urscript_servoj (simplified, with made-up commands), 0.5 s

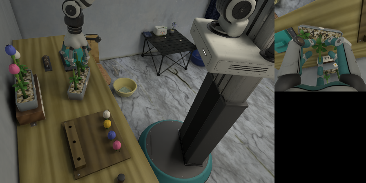R joints 0 55 79 0 44 -43, 699 2 171, 3 0 -100, 73 69 2, 52, tips 0 -34 147, 32 -10 147, 20 28 146, -20 28 147, -33 -11 146. Torso joints 860. Camera 480 760 718, -9 -72 -69, -99 1 12
servoj([-0.0024, 0.9567, 1.3875, -0.0051, 0.7603, -0.7519])
rq_move(171)
set_thumb([0.000, -0.034, 0.147])
set_index([0.032, -0.010, 0.147])
set_middle([0.020, 0.028, 0.146])
set_ring([-0.020, 0.028, 0.147])
set_little([-0.033, -0.011, 0.146])
set_torso([0.860])

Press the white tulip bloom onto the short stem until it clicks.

servoj([-0.0544, 0.7547, 1.5828, -0.0046, 0.7084, -0.6596])
rq_move(170)
set_thumb([0.000, -0.035, 0.146])
set_index([0.033, -0.011, 0.147])
set_little([-0.033, -0.010, 0.146])
